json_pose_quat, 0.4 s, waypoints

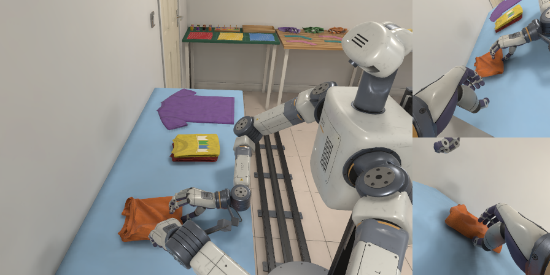R 562 6 33, 74 8 -67, 66 8 74, 40, tips 15 20 124, 21 74 125, 4 76 125, -13 72 122, -28 74 110. L 539 215 132, 7 -12 -99, -53 84 -14, 33, tips 14 -23 124, 21 -71 125, 4 -71 125, -13 -72 122, -28 -73 109. Base. Camera 424 711 816, 5 -83 -55, -100 -7 1
{"right": {"position": [0.562, 0.006, 0.033], "rotation": [0.272, 0.608, 0.682, 0.302], "gripper": 0.040, "thumb": [0.015, 0.020, 0.124], "index": [0.021, 0.074, 0.125], "middle": [0.004, 0.076, 0.125], "ring": [-0.013, 0.072, 0.122], "little": [-0.028, 0.074, 0.110]}, "left": {"position": [0.539, 0.215, 0.132], "rotation": [0.020, -0.278, 0.958, -0.066], "gripper": 0.033, "thumb": [0.014, -0.023, 0.124], "index": [0.021, -0.071, 0.125], "middle": [0.004, -0.071, 0.125], "ring": [-0.013, -0.072, 0.122], "little": [-0.028, -0.073, 0.109]}, "base": [0.000, 0.000, 0.000]}

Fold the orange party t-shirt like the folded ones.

{"right": {"position": [0.565, 0.006, 0.029], "gripper": 0.026, "thumb": [0.015, 0.026, 0.124], "index": [0.021, 0.065, 0.125], "middle": [0.004, 0.067, 0.125], "ring": [-0.013, 0.066, 0.122], "little": [-0.028, 0.069, 0.110]}, "left": {"thumb": [0.015, -0.024, 0.124], "little": [-0.028, -0.074, 0.109]}}
